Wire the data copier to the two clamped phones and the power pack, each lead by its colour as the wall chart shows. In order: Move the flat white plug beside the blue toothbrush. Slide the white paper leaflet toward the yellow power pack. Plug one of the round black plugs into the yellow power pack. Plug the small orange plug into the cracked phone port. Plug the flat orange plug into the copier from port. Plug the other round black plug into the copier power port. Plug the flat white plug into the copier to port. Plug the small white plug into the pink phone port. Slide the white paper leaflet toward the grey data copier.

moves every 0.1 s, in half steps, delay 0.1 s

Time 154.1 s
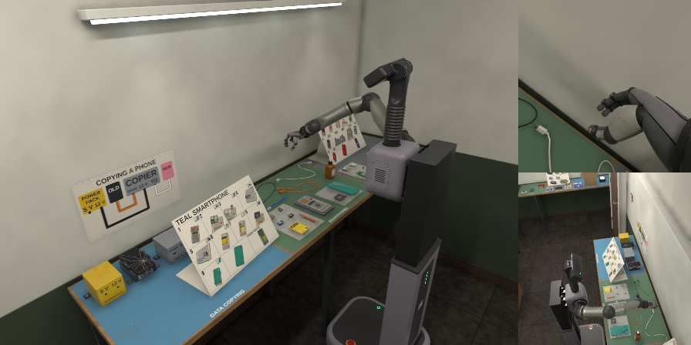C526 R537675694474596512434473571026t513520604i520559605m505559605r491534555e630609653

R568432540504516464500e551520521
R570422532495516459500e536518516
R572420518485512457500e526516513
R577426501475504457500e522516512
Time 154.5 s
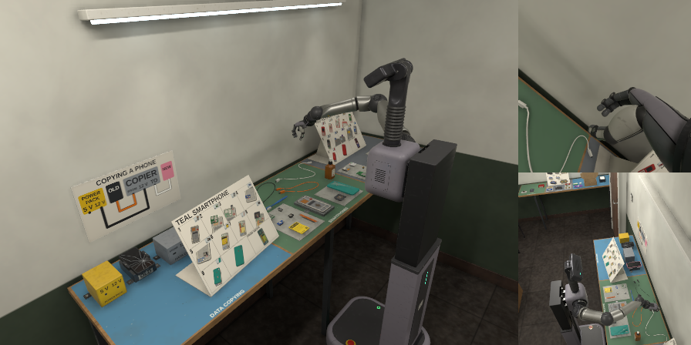C526 R548664700494599513437486576026t513520604i520559605m505559605r491534555e637612656

R582432485468496462500e523514510
R582438473465488466500e521514508
R575442466464480472500e519512505
R567448465465476478500e515510505
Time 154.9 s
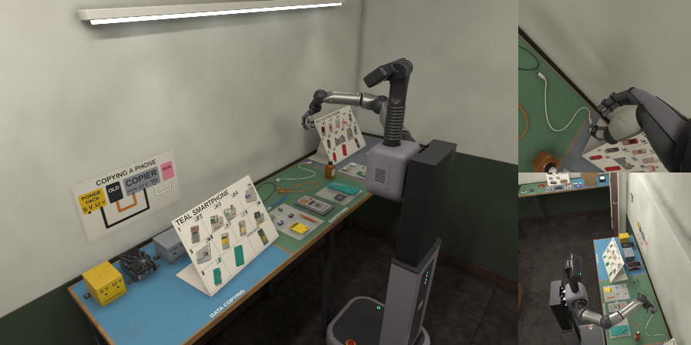C526 R565651696519598492434519572026t513520604i520559605m505559605r491534555e642615658

R556454469468476483500e510506504
R547464473474480487500e510506504
R534474481481486493500e506504503
R520484487490492496500
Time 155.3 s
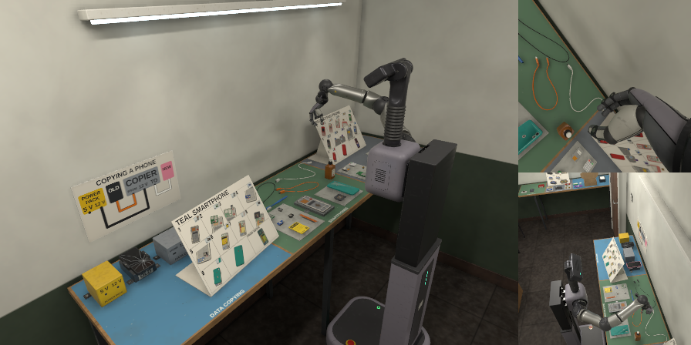C526 R574645691528594479428535560026t513520604i520559605m505559605r491534555e644616659

R507492493496496497500
hold
hold
hold
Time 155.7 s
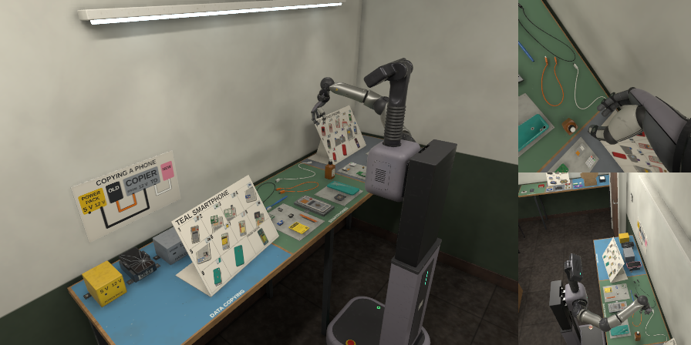C526 R575643691530593477427537557026t513520604i520559605m505559605r491534555e645616659

hold
hold
hold
R499498496
hold
R499498496
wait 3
Rt499496501i500506501m500503500r500500502
Rt499486502i499516502m500512502r500499515
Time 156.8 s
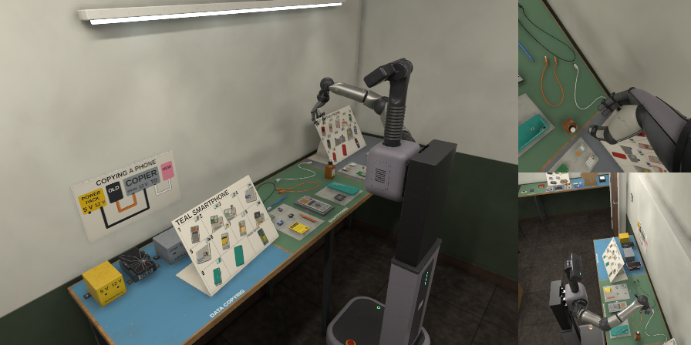C526 R575643690530593477427537557026t513520604i520559605m505559605r491534555e645616659

Rt500476500i498524500m499522501r499511536
Rt500475498i498522498m498524500r498545544
Ri498514497m498519498r499550531
Rr500539509
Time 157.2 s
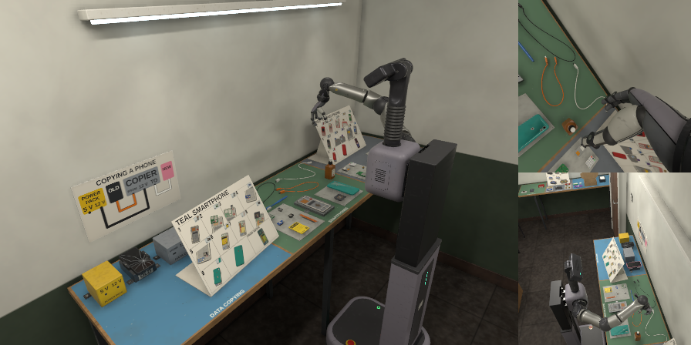C526 R575643690530593477427537557077t512495605i518585605m504583607r490558601e645616659

Rr500520498
Rr500510498
hold
B500504500
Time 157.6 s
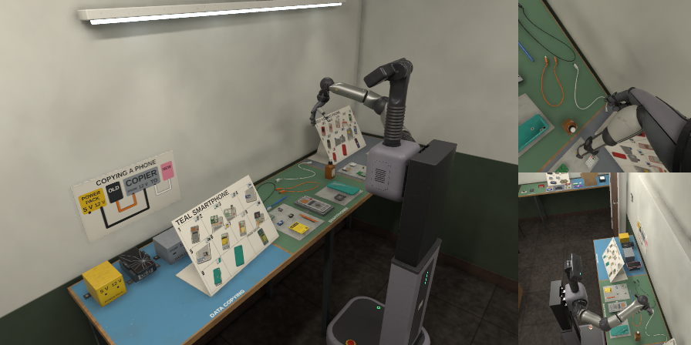C526 R575643690530593477427537557080t512490603i517587605m503589605r490589602e645616659

B500510500
B499516501
B499522501
B499528501
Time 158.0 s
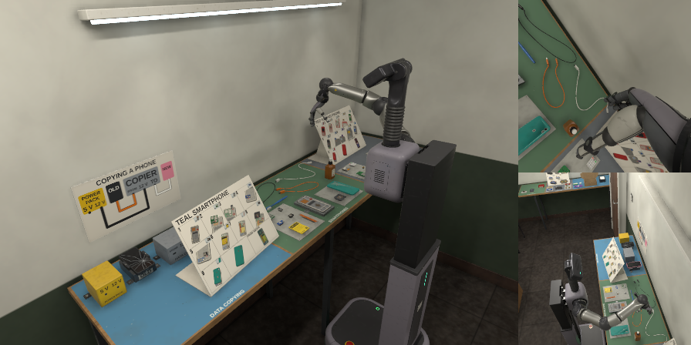C526 R572644687530593477426538556080t512490603i517587605m503589605r490589602e640616654

B499533501
B499538501
B499544501
B499549502
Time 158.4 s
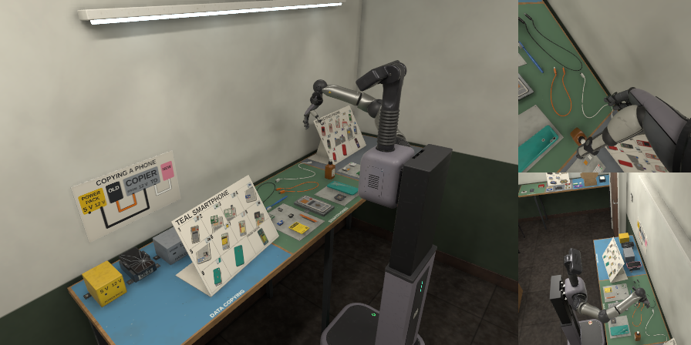C526 R563643677530593477426537556080t512490603i517587605m503589605r490589602e633616646

B498554502
B498558502
B498561502
B498564502
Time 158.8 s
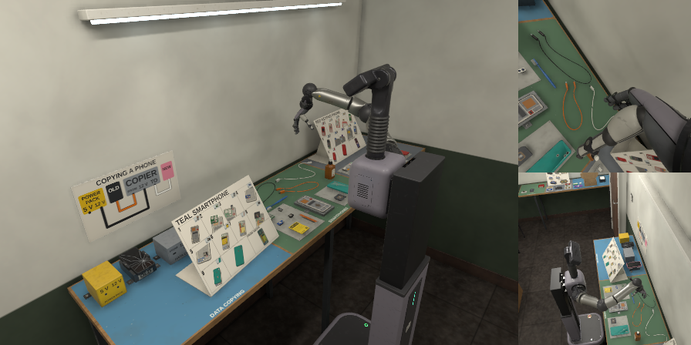C526 R546643657530593477426537556080t512490603i517587605m503589605r490589602e613616624

B498567502
B498570502
B498572503
B497574503
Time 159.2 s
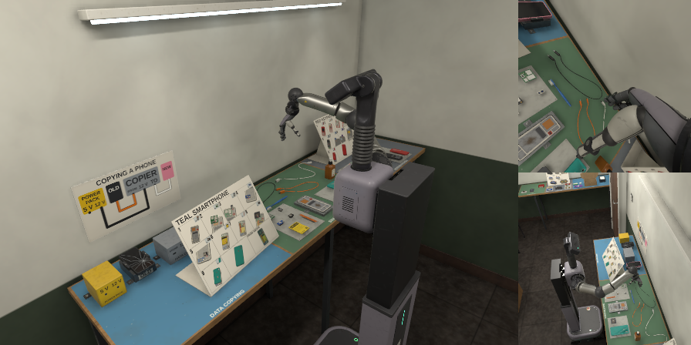C526 R526643635530593478426537555080t512490603i517587605m503589605r490589602e593616602

B497575503
B497576502
B498575502
B498575502
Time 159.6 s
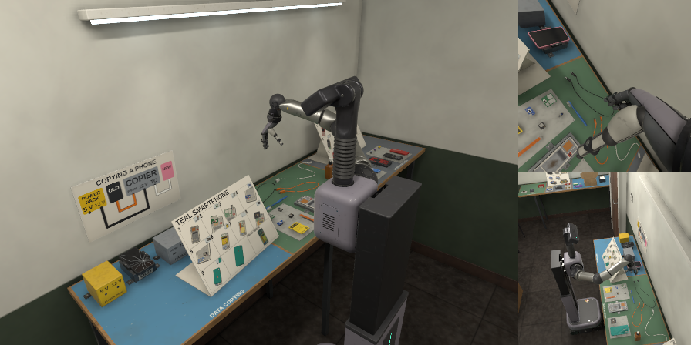C526 R507643613530593478425537555080t512490603i517587605m503589605r490589602e577616583

B498574503
B497572503
B498570502
B498568502
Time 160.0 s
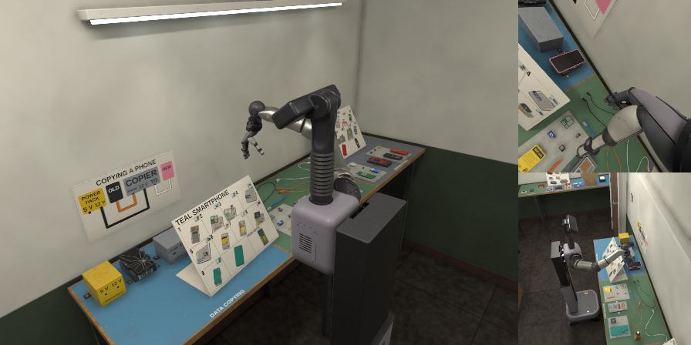C526 R485643588530593478425538554080t512490603i517587605m503589605r490589602e556616559

B498565502
B498562502
B498558502
B498554502
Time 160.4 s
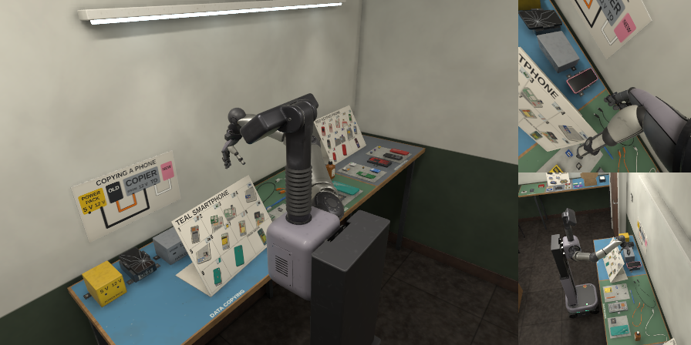C526 R465643564531593478425537554080t512490603i517587605m503589605r490589602e534616533

B498550502
B499545502
B499539501
B499534501
